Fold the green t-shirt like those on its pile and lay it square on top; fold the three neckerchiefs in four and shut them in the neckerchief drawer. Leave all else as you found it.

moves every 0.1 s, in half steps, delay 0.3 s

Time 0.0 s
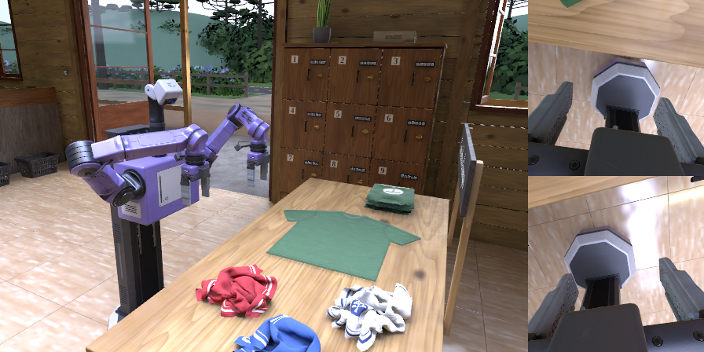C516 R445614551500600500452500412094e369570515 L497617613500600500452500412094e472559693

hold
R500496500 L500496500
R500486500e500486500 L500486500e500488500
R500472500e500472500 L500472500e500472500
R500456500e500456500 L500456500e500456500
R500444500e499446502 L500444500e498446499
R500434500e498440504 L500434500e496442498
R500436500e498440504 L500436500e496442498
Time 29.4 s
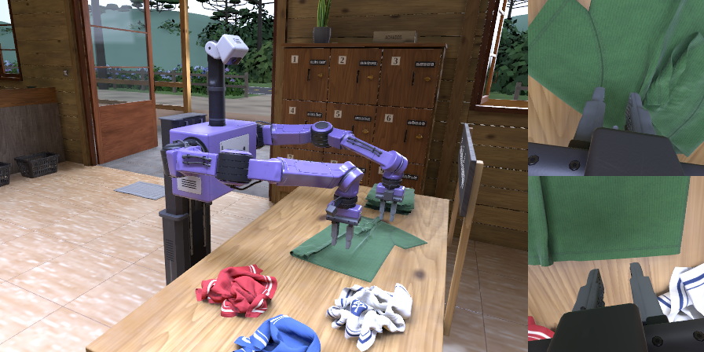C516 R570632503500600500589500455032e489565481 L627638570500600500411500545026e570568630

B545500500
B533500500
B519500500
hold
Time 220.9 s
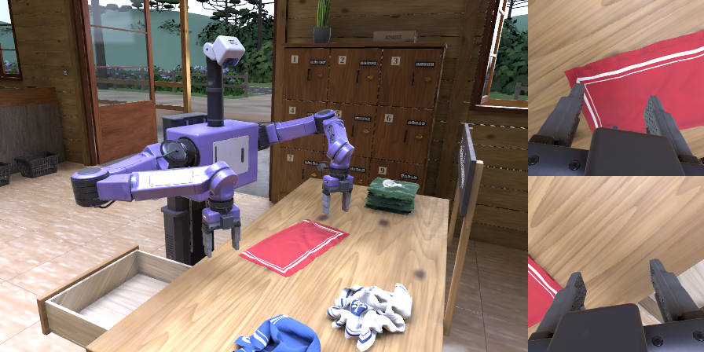C516 R476628488501600501415501447074e390579480 L567624554500600501408500461070e568556637

R557504614498486499500e612518486 L477514468503476503500
R552506616499488497504e614522495 L476514465503476503504
R553506619499488497500e620520502 L475516464504476502500
R552508621499488497500e623518510 L476516465504476502500
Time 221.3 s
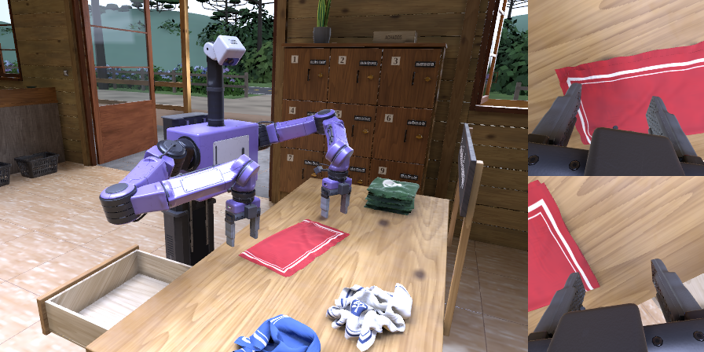C516 R490627506499600500425499434077e415589474 L565625549499600501414500449076e567555631

R552506621499488497500e629516522 L475516464504476502500
R553506619499490497505e627514530 L475514464501476503505
R553506619501490498500e627512541 L475514464501476503500
R553508619501488498500e624512550 L476516465501476503503
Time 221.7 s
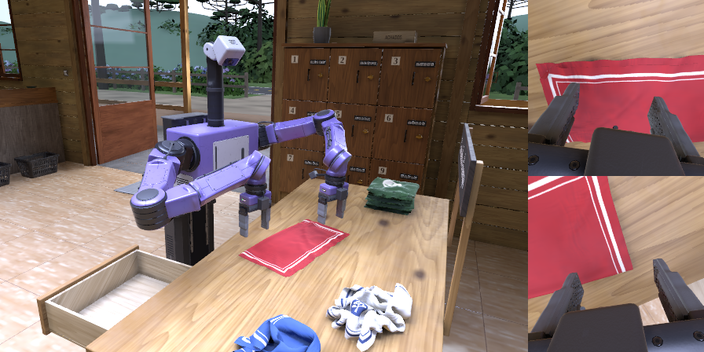C516 R498628523499600499429499430081e430591474 L561628544498600503421500439080e566555626

R553508619501488498500e619506557 L476516465503474503500
R551514614502490496500e609510565 L476518467503478503500
R543530597e581524559 L477526474502484501500
R537548578501496498500e558540555 L480536482
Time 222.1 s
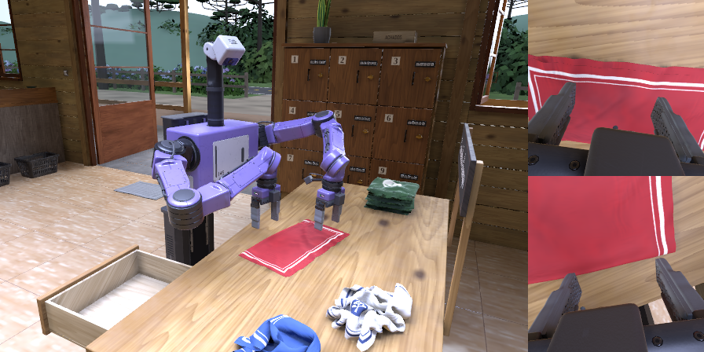C516 R507630544500600498434499425086e456593481 L557630538496600504431500427088e563555617

R531562563e538552551 L481542489
R527562552e527552546 L484540492
R517544534 L489528495
L495516497
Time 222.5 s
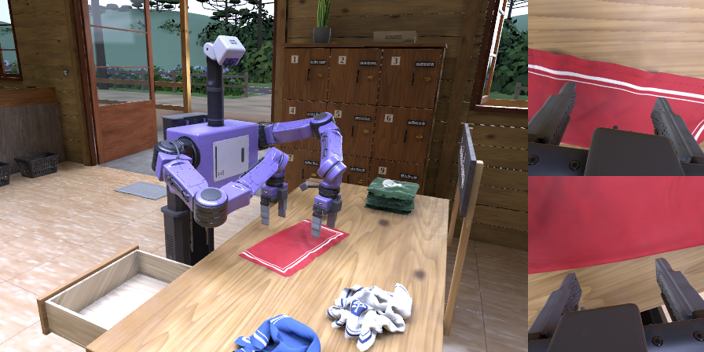C516 R514636558501600498436499423086e468597491 L553635534495600505436501423088e562557612

R504508506
hold
hold
hold
